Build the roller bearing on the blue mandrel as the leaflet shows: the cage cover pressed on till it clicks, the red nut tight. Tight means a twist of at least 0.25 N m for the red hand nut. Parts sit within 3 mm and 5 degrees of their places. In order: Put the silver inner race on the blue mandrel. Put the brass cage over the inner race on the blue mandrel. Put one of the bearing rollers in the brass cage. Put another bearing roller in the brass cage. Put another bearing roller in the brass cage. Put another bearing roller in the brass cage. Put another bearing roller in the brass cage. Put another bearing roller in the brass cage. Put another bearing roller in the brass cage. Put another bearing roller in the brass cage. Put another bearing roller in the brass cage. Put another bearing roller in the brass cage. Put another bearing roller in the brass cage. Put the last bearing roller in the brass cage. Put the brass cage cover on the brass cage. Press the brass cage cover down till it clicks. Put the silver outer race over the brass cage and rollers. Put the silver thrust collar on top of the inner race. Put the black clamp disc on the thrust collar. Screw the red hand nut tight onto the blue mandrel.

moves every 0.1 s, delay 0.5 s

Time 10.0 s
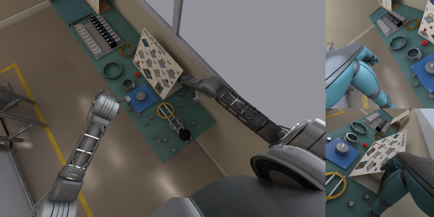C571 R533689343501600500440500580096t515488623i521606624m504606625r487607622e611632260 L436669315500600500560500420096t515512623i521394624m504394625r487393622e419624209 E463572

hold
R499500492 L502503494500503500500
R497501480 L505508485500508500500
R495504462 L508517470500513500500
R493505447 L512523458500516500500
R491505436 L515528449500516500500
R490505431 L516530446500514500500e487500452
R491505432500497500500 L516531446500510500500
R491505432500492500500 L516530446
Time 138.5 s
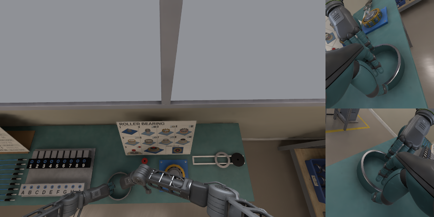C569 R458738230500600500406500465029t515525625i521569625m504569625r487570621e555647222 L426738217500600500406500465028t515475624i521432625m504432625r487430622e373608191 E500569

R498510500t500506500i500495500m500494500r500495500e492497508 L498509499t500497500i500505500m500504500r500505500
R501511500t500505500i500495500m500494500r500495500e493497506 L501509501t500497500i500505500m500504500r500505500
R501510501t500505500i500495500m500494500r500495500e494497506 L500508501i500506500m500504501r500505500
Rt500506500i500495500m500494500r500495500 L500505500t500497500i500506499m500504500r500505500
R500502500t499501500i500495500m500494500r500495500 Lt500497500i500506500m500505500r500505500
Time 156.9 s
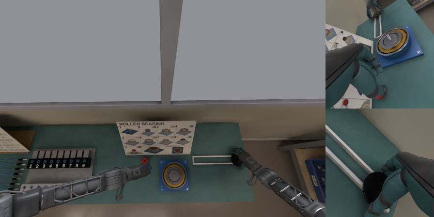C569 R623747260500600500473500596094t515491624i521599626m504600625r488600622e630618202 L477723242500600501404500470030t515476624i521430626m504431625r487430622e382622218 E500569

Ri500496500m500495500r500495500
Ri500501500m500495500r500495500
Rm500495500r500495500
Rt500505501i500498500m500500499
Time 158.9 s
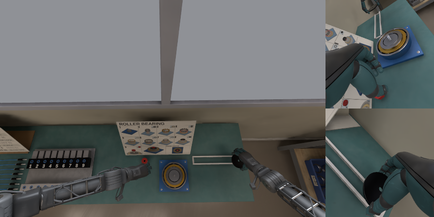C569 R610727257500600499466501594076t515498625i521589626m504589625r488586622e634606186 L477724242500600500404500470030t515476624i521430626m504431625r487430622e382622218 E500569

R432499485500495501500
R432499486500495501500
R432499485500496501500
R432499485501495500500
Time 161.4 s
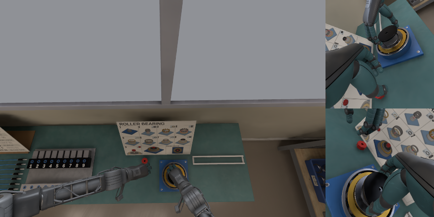C569 R521730237501600500446501584076t515498625i521589626m504589625r488586622e576630157 L477724242500600501404500470030t515476624i521430626m504431625r487430622e382622218 E500569

R500499501501500500500
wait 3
R500500499
R499500498
hold
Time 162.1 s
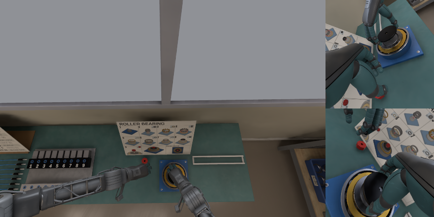C569 R521730238501600501446500584076t515498625i521589626m504589625r488586622e576630157 L477724242500600501404500470030t515476624i521430626m504431625r487430622e382622218 E500569

hold
hold
R501501500
R501503500
R501504501
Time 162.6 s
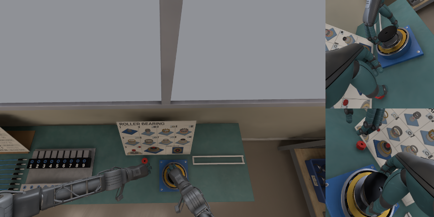C569 R521730237501600501446500584076t515498625i521589626m504589625r488586622e576630157 L477724242500600501404500470030t515476624i521430626m504431625r487430622e382622218 E500569

R500504501
R500503500
hold
R500500500
hold
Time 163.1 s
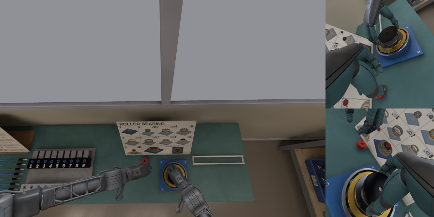C569 R521731237501600501446500584076t515498625i521589625m504589625r488586621e576630157 L477724242500600501404500470030t515476624i521430626m504431625r487430622e382622218 E500569

hold
R500502500
R500504500
R500506500
R500506500
hold
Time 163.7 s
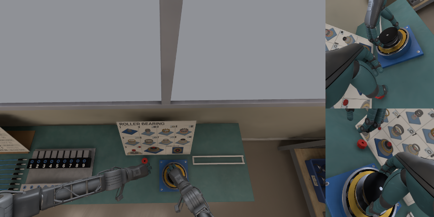C569 R521732238501600501446500584076t515498625i521589625m504589625r488586621e575631158 L477724242500600501404500470030t515476624i521430626m504431625r487430622e382622218 E500569

hold
hold
Rt500510501i499493500m501497499 L500509509500498500500t500504500i500496499m500496500r500496499
Rt500504501i500497500m500499500 L499519519500497500500t500513500i500486499m500486500r500488500
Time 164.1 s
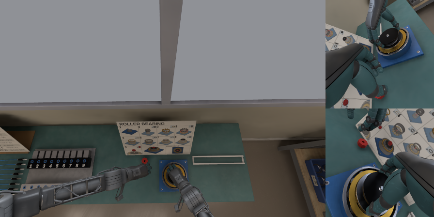C569 R521734238501600501446500584076t515498625i521589625m504589625r488586621e575632159 L477724242500600501404500470030t515476624i521430626m504431625r487430622e382622218 E500569

Rt500499500i500501500m500501500r500501500 L499532531500495500500i500487500r500487500
R500499499t500497500i500503500m500503500r500503500 L498538535500494500500t500509500
R502492500t500496499i500505500m500505500r500505500 L499535530500494500500
R507485501t500488496i500512500m500518499r500518500 L499524520500495500500
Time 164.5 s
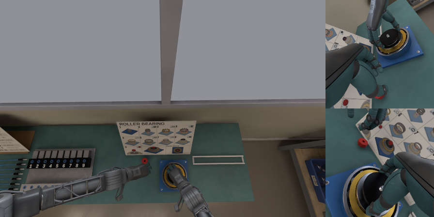C569 R521734238501600501446500584076t515498625i521589625m504588625r488586621e575632159 L477724242500600501404500470031t515476624i521430626m504431625r487430622e383623219 E500569

R525483503t500489496i500515498m500519499r500518499 L500513509
R544487506t500494498i500512497m500513499
R558490509i500505498m500503500r500507499
R559490509499501500500
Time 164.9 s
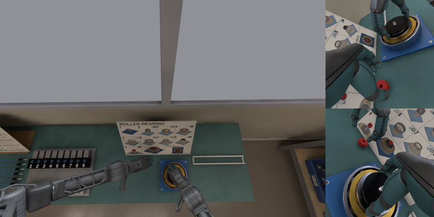C569 R521734238501600501446500584082t515495625i521591625m504591625r488588622e575631158 L476737254500600500407500464056t515489624i521417625m504417625r487417622e391629225 E500569

R557491508499502501500
R553492508499502501500
R541495506i500503499
R527496505500501501500
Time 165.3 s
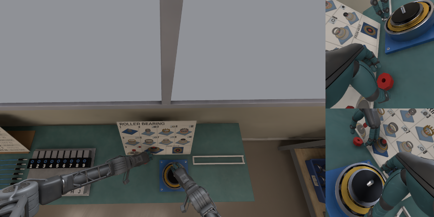C569 R533728239502600501446500584096t515485622i521604625m504609624r488606621e590628159 L476741258500600500408500461057t515489624i521417625m504417625r487416622e393631225 E500569

R512498501
hold
R500500500
hold
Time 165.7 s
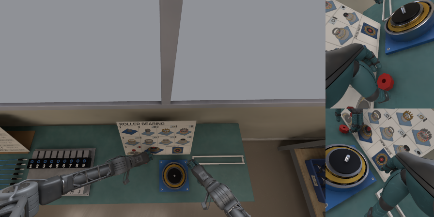C569 R555725242501600500447501585096t515486622i521605624m504608624r488609621e609621164 L476741258500600500408500461057t515489624i521417625m504417625r487416622e393631225 E500569

hold
L500505500500499500500t500494500i500505500m500505500r500505500
L500510500500498500500
L501513500500498500500t500494500i500505500m500505500r500505500
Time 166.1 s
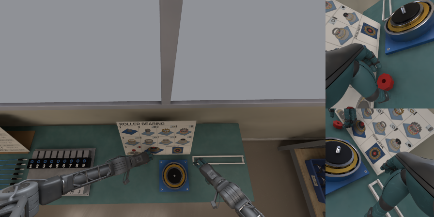C569 R559724243500600500448500585096t515486622i521608623m504608624r488609621e612619165 L476741258500600500408500461057t515489624i521417625m504417625r487416622e393631225 E500569

L501510500t500496500i500505500m500505500r500505500
L500506501t500496500i500505500m500505500r500505500
Li500505500m500505500r500505500
Lt500497500i500505500m500505500r500505500
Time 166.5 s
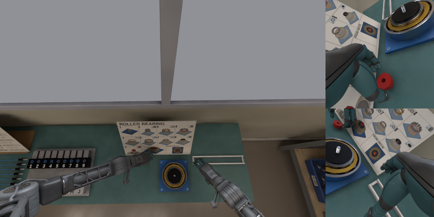C569 R559724243500600500448500585096t515486622i521608623m504608624r488609621e612619165 L476743258500600500409500459050t515485624i521421625m504421625r487420622e394632225 E500569

Lt500497500i500505500m500505500r500506500
Lt500496500i500505500m500505500r500506500
Lt500501500i500505500m500505500r500506500
Lt500497500i500502500m500501500
